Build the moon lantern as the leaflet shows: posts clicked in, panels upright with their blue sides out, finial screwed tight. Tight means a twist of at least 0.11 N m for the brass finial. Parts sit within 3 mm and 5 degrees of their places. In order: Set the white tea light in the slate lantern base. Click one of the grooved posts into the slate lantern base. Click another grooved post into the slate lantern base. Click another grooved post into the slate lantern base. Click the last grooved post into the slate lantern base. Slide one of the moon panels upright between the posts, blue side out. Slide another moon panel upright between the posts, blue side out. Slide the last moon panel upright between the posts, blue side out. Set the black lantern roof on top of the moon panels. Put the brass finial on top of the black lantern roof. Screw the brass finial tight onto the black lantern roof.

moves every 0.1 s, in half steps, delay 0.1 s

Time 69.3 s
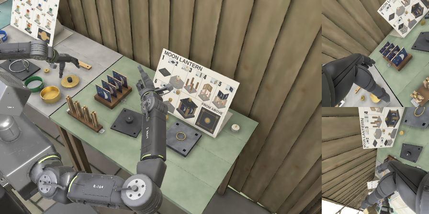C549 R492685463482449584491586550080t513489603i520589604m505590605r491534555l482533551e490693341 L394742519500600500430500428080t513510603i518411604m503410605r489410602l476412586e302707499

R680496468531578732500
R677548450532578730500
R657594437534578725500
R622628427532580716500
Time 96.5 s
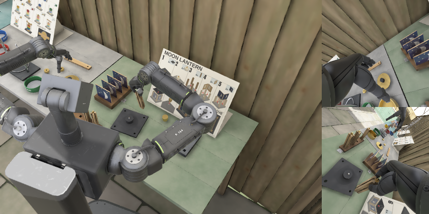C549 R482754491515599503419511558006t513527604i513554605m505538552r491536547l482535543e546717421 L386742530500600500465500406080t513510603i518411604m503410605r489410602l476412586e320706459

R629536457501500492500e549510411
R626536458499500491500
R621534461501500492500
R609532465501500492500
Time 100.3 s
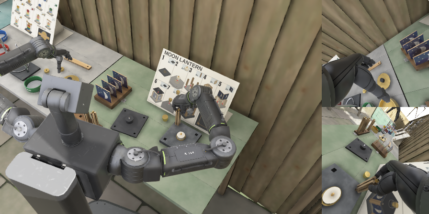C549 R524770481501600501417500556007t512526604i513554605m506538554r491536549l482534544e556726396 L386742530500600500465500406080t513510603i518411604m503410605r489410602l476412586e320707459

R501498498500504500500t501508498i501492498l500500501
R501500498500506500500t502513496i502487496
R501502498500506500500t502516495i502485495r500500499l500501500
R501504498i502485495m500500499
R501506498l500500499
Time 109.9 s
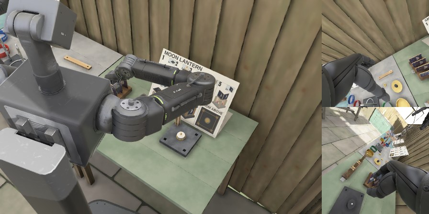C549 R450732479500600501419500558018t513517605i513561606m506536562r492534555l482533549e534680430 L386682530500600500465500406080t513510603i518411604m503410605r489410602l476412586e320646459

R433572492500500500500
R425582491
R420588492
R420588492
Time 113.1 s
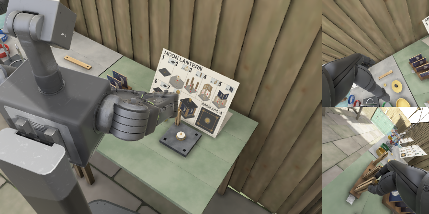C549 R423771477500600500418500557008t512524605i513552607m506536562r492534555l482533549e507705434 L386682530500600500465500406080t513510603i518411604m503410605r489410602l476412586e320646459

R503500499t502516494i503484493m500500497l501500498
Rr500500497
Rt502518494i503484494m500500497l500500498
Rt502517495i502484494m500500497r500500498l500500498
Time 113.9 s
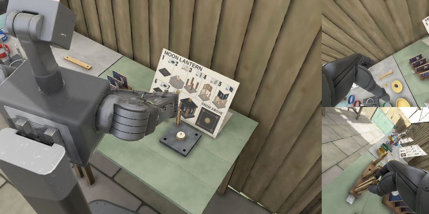C549 R423770477500600500418500557006t513525605i513551605m506536556r492533551l482533545e508704434 L386682530500600500465500406080t513510603i518411604m503410605r489410602l476412586e320646459

R570460481496500499500
R598466472494500498500e587458479
R617468468492500499500m500501499r500501498l500501499e597450469
R624470464490500499500e599444462
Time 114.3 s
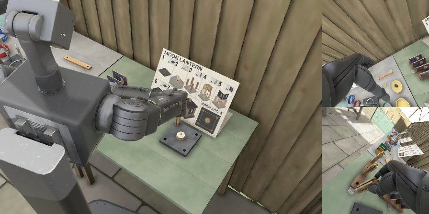C549 R435764474500600498418501558006t513525605i513551605m506537554r492533549l482534544e522698431 L386682530500600500465500406080t513510603i518411604m503410605r489410602l476412586e320646459

R626470465490500499500e596440454
R626474465490500499500e589438450
R626476465490500499500
R629480463490500499500m500500499r500501499
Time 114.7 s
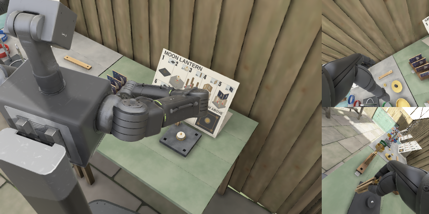C549 R459758468501600493418505557007t513525605i513551605m506537553r492534548l482535543e538688422 L386682530500600500465500406080t513510603i518411604m503410605r489410602l476412586e320646459

R629486463491500497500
R630492464491500497500
R629498463490500499500
R630502464490500499500
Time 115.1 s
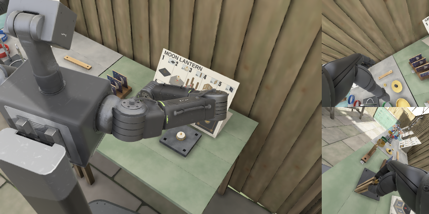C549 R478757463502599489418508557007t513525605i513551605m506537552r492535547l482535543e549679409 L386682530500600500465500406080t513510603i518411604m503410605r489410602l476412586e320646459

R629508463490500499500
R628514465490500499500
R628518465492500499500e520486441
R628520465492500497500e515488448
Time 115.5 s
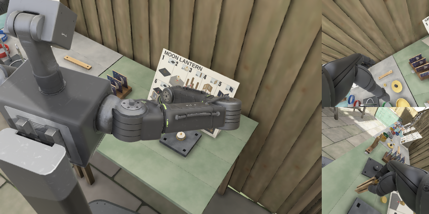C549 R500758457502599483418512557007t513525605i513551605m506537552r492535547l482535543e554675397 L386682530500600500465500406080t513510603i518411604m503410605r489410602l476412586e320646459

R626522465492500497500e512492453
R617522468492500497500e508496465
R605522470492498497500
R579524478494498498500
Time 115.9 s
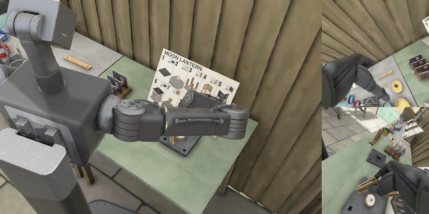C549 R521762451503598479419515556007t513525605i513551605m506537552r492535547l482535543e556674390 L386682530500600500465500406080t513510603i518411604m503410605r489410602l476412586e320646459

R552528484
R527524490
R510512495
hold
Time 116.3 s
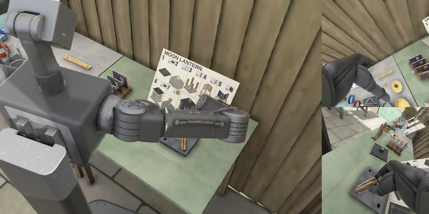C549 R530767449504597477418516555006t513525605i513551605m506537552r492535547l482535543e555676389 L386682530500600500465500406080t513510603i518411604m503410605r489410602l476412586e320646459

hold
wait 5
R498500499
hold
hold
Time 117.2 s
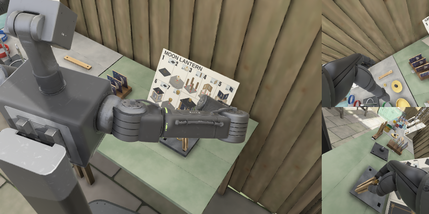C549 R530767449504597477418517555006t513525605i513551605m506537552r492535547l482535543e555676389 L386682530500600500465500406080t513510603i518411604m503410605r489410602l476412586e320646459

R499498497
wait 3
R498502499498502499500
R496506501496504501500
R496508501
R497508501
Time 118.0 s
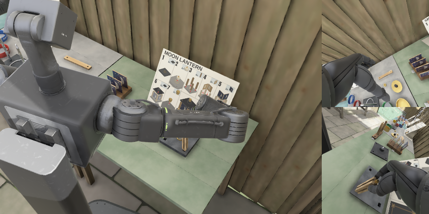C549 R530767449504597475419517556006t513525605i513551605m506537552r492535547l482535543e555677390 L386682530500600500465500406080t513510603i518411604m503410605r489410602l476412586e320646459

R499504504
R498502506
R499502504503500499500
R500502500506500500500
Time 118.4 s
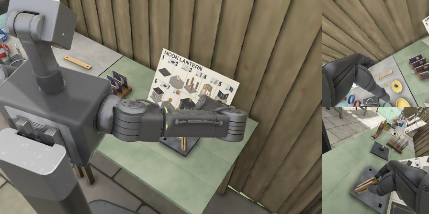C549 R529769450503597475419517556006t513525605i513551605m506537552r492535547l482535543e555677391 L386682530500600500465500406080t513510603i518411604m503410605r489410602l476412586e320646459

R502502488516500503500
R503500472526500505500
R505502461532500506500
R506502458532500506500
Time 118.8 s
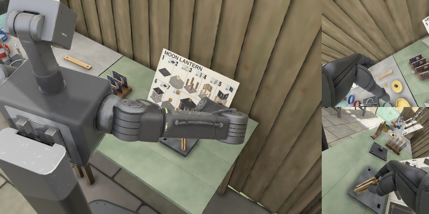C549 R530769448502599485419511558006t513525604i513551606m506537552r492535547l482535543e556677384 L386682530500600500465500406080t513510603i518411604m503410605r489410602l476412586e320646459

R505504466524500504500
R504506476516500503500
R502506488
hold
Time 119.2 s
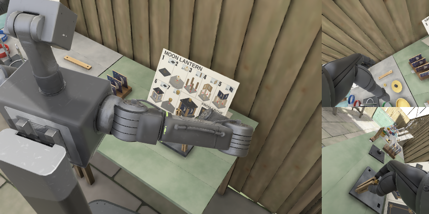C549 R530770443500600498419501558006t513525605i513551606m506537552r492535547l482535543e556677378 L386682530500600500465500406080t513510603i518411604m503410605r489410602l476412586e320646459

hold
hold
hold
hold
hold
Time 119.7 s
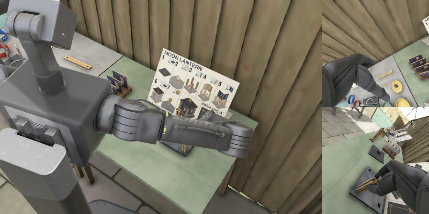C549 R530770443499600499419500558006t513525605i513551606m506537552r492535547l482535543e556677377 L386682530500600500465500406080t513510603i518411604m503410605r489410602l476412586e320646459

hold
R501500498500502500500t503526489i505476489m500500501r500501501
R501500498502502501500t505536482i507467481
Rt505536481i507466480r499501500
R499502497
R499506497t504534482i507465479
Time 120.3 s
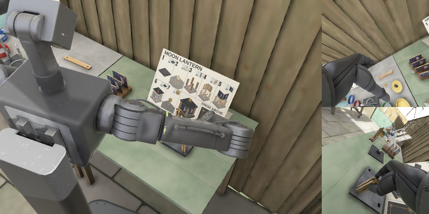C549 R531770443499600499419499559004t513527604i513551606m506537553r491536547l482535543e556677377 L386682530500600500465500406080t513510603i518411604m503410605r489410602l476412586e320646459

R499510497
R499512497
R501516496
R501520496
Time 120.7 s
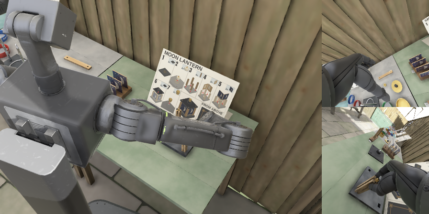C549 R530771443499600500419499559002t513529604i514550605m506537553r491536547l482535543e556678377 L386682530500600500465500406080t513510603i518411604m503410605r489410602l476412586e320646459

R501520496
R499520497
hold
hold
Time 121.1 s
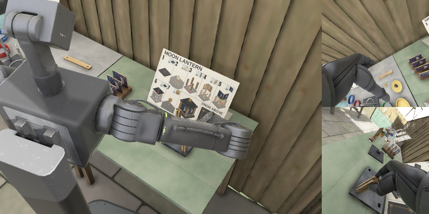C549 R530771443499600500419499559003t513528604i514549605m506537553r491536547l482535543e556678378 L385682530500600500465500406080t513510603i518411604m503410605r489410602l476412586e320646459

R499512496
R499502496
R499498496
R499494497
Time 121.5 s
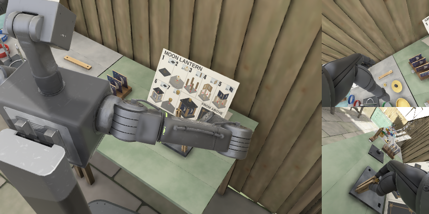C549 R531771443499600500419499559003t513528604i514549605m506537553r491536547l482535543e556678377 L386682530500600500465500406080t513510603i518411604m503410605r489410602l476412586e320646459

hold
hold
hold
hold
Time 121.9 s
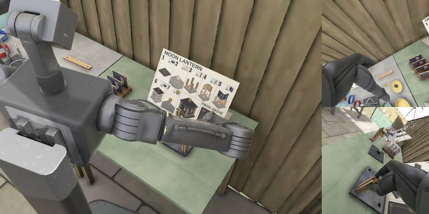C549 R531771443499600499419499559003t513528604i514549605m506537553r491536547l482535543e556677377 L386682530500600500465500406080t513510603i518411604m503410605r489410602l476412586e320646459

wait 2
R496498499t503526489i505473486
Rt501509497i502490496
Rt500499500i500501500
Rt500499500i500502500
R499500497t500499500i500503500
Rt500499499i500503500
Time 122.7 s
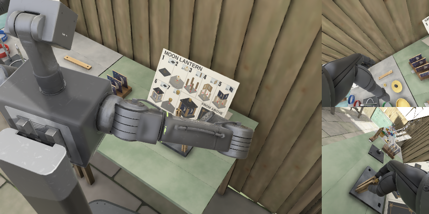C549 R531771443499600499419499559006t513525604i514550605m506537553r491536547l482535543e556677377 L386682530500600500465500406080t513510603i518411604m503410605r489410602l476412586e320646459

Rt500495499i499508500m500500501r500499501l500499501
Rt500493500i499511500m500499504r500500503l500500502
R496498499t500495501i499512501r500499504l500499503
Ri499512501m500498504
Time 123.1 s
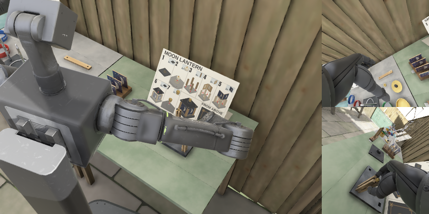C549 R531771442499600499419499559013t513519604i513554604m506537556r491536550l481535545e556677377 L386682530500600500465500406080t513510603i518411604m503410605r489410602l476412586e320646459

R496494501t500498501i499514501m499500505r501498504l501498504
R496478501i499515500r500499504
R492458504i498514501m500501503r500499503
R482434509i498510500r500500502l500500502
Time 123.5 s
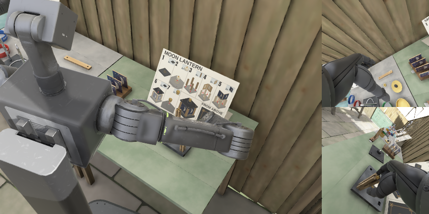C549 R531768443499600499419500559022t513517605i513567605m505536561r491534554l482533549e556676376 L386682530500600500465500406080t513510603i518411604m503410605r489410602l476412586e320646459

R465426511i500499500m500500501e508464490
R431442523i501493500e506476515
R397468535500500500500i501492500e501500540
R376488542e497514564
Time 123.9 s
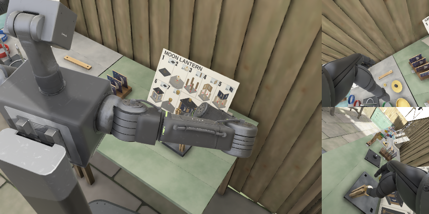C549 R521759446499600499419500559020t513517605i513564605m505536562r492534555l482533550e557672377 L386682530500600500465500406080t513510603i518411604m503410605r489410602l476412586e320646459

R366494547
R364494547
R364496545
R364494545502500501500
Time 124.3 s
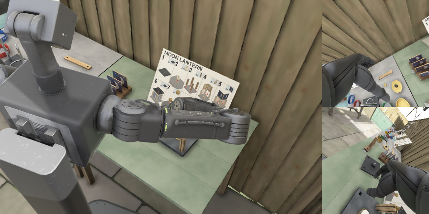C549 R495758456500600499419500559019t513517605i513562605m505536562r492534555l482533550e555676391 L386682530500600500465500406080t513510603i518411604m503410605r489410602l476412586e320646459

R364496545
R364496545
R366496546
R366496546
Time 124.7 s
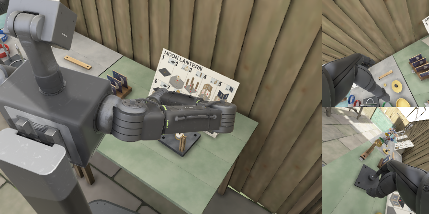C549 R475757463499600499419500558019t513517605i513562605m505536562r492534555l482533550e547685407 L386682530500600500465500406080t513510603i518411604m503410605r489410602l476412586e320646459

R366496546e423552590
R367496544e415546589
R367496544503500499500e407540587
R367496544
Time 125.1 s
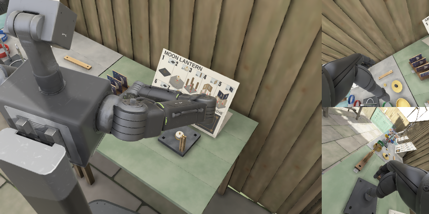C549 R452757471500600499419500558019t513517605i513562605m505536562r492534555l482533550e534694422 L386682530500600500465500406080t513510603i518411604m503410605r489410602l476412586e320646459

R367496544
R366496546
R369498544
R376502542
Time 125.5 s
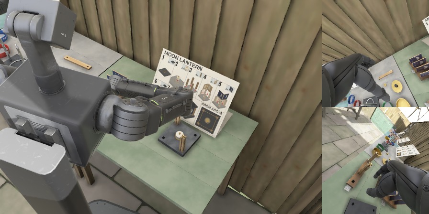C549 R429757480500600499419501558019t513517605i513562605m505536562r492534555l482533550e514699435 L386682530500600500465500406080t513510603i518411604m503410605r489410602l476412586e320646459

R388510538
R419524527e411510525
R451536515
R480532504
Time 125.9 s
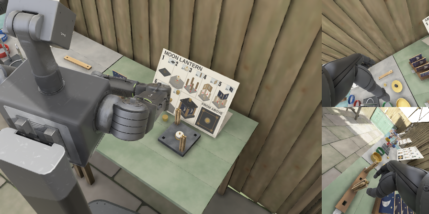C549 R412760485500600499419501558019t513517605i513562605m505536562r492534555l482533550e498701440 L385682530500600500465500406080t513510603i518411604m503410605r489410602l476412586e320646459

hold
hold
hold
R503500499
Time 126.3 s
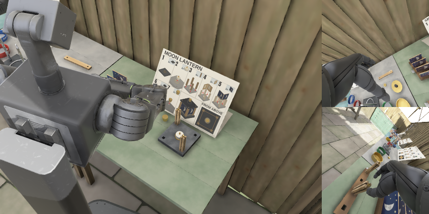C549 R412762485500600500419500558019t513517605i513562605m505536562r492534555l482533550e496702440 L386682530500600500465500406080t513510603i518411604m503410605r489410602l476412586e320646459

hold
hold
hold
hold
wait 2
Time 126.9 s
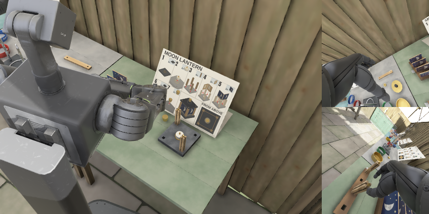C549 R412763486500600500419500558019t513517605i513562605m505536562r492534555l482533550e496702440 L386682530500600500465500406080t513510603i518411604m503410605r489410602l476412586e320646459

R503498497
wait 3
R501510496
R501522496
R501536496
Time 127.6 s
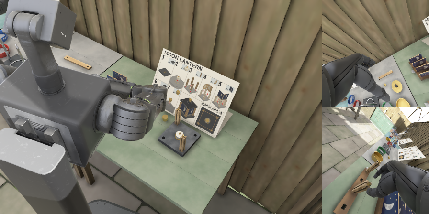C549 R412764486500600500419500558019t513517605i513562605m505536562r492534555l482533550e496703439 L386682530500600500465500406080t513510603i518411604m503410605r489410602l476412586e320646459

R501540496502498501500
R501536496
R501528496
R501518496
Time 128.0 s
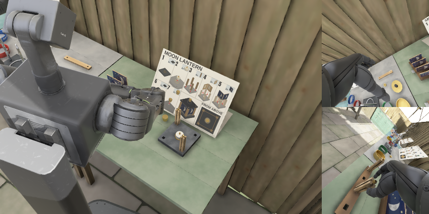C549 R412770485500600500418500558019t513517605i513562605m505536562r492534555l482533550e494705438 L386682530500600500465500406080t513510603i518411604m503410605r489410602l476412586e320646459

hold
hold
Rt500503499i500498500
Rt500505499i500496500
Ri500496500
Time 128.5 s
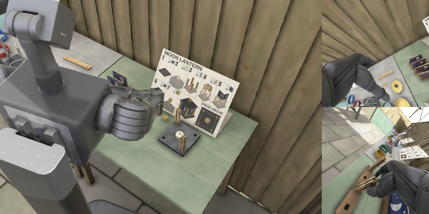C549 R412772485500600500418500558016t513520604i513560605m505536562r492534555l482533550e494706437 L386682530500600500465500406080t513510603i518411604m503410605r489410602l476412586e320646459

Rt500503500i500496500
Rt500503500i500496500
Ri500496500
Rt500503500i500496500
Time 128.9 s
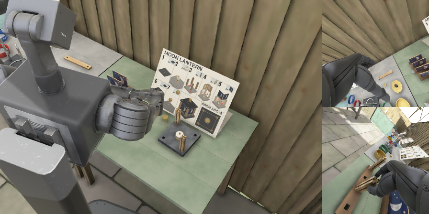C549 R412772485500600500418500558010t513523604i513556605m505536562r492534555l482533550e494706437 L386682530500600500465500406080t513510603i518411604m503410605r489410602l476412586e320646459

Rt499503500i500496500
Rt499503500i500495500
Rt500502499i500497499
Rt501507498i501492497m500500498r500500498l501500498
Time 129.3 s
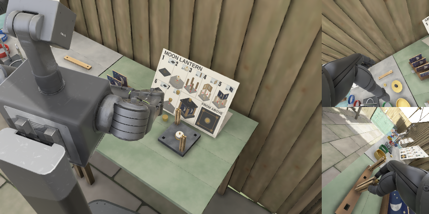C549 R412772485500600500418500558008t513524604i513553606m505536562r492534555l482533550e494706437 L386682530500600500465500406080t513510603i518411604m503410605r489410602l476412586e320646459

Rt502512497i502488496m500500497
Rt502513496r500500497
Rt501514496i502488496m500500497l501500498
R501494496r500500498
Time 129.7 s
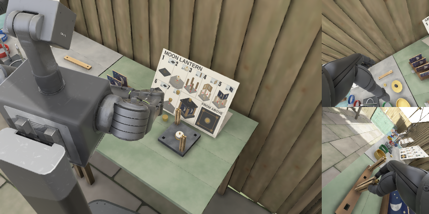C549 R412772485500600500418500558006t513525604i513552605m505537559r492534553l483533548e494706437 L386682530500600500465500406080t513510603i518411604m503410605r489410602l476412586e320646459

R501478498i502487495m500500497r500500498l500500498
R505460497r500500498l500500498
R523442493m500500497r500500498
R546434488502500501500r500500498l500500498
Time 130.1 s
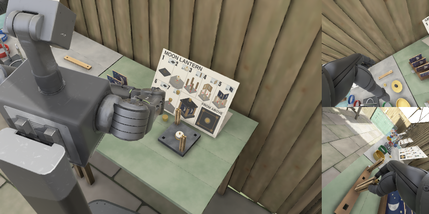C549 R413766485500600501418500558006t513525604i513552605m505537556r492534550l482533546e497704438 L386682530500600500465500406080t513510603i518411604m503410605r489410602l476412586e320646459

R580446481504500501500t502514496i502487496m500500498r500500498e590470490
R610466476506500502500
R630482470506500502500m500501498r500501499l500501499
R637488470506500502500
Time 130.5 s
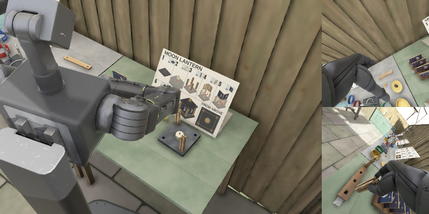C549 R432759482499600504418496558006t513526604i513552605m505537553r492534548l482533544e514700434 L386682530500600500465500406080t513510603i518411604m503410605r489410602l476412586e320646459

R637490468506500500500
R637492470504500499500
R637492470504498499500t501513496i502486495r499501499l500501499
R637490470506498502500e593446432
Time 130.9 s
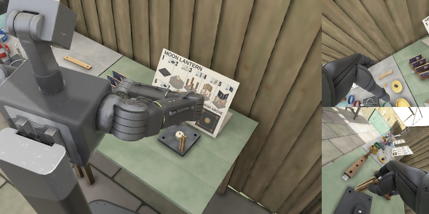C549 R452758478499600508418495558006t513526604i513552605m505538553r492535548l482534543e533695423 L386682530500600500465500406080t513510603i518411604m503410605r489410602l476412586e320646459

R639490471506500502500e585440430
R639490471506500502500e577436429
R639492471506500500500e566436429
R637492468506500500500e559430431
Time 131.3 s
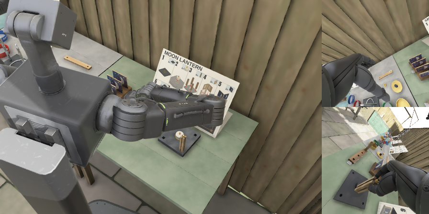C549 R476756473498599512418491557006t513526604i513552605m505538553r491535547l482535543e547684410 L386682530500600500465500406080t513510603i518411604m503410605r489410602l476412586e320646459

R637490470506500502500e550430434
R637490470506500502500e542436432
R638490473506502502500e533460422
R636490472506502500500
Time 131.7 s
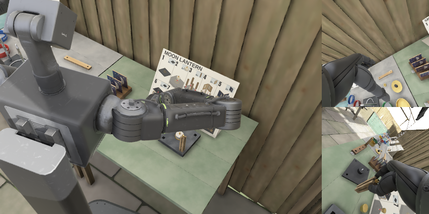C549 R499755468497599515418489556006t513526604i513552605m505538553r491535547l482535543e554674397 L386682530500600500465500406080t513510603i518411604m503410605r489410602l476412586e320646459

R636490472506500500500
R637490470508500501500
R637490470508498503500
R634492472508500501500
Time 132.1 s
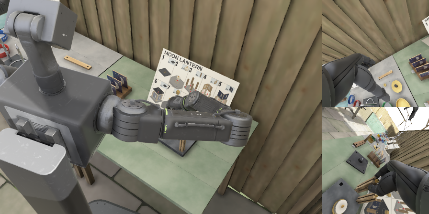C549 R522753464496598519419486556006t513526604i513552605m505538553r491535547l482535543e557674382 L386682530500600500465500406080t513510603i518411604m503410605r489410602l476412586e320646459

R630504472508500501500
R620520475506500500500e498508487
R597546480
R568566487504500499500
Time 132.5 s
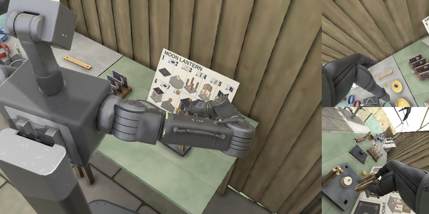C549 R543756460495597523419483556006t513526604i513552605m505538553r491535547l482535543e556676378 L386682530500600500465500406080t513510603i518411604m503410605r489410602l476412586e320646459

R537570491
R515558494
R503536497
hold
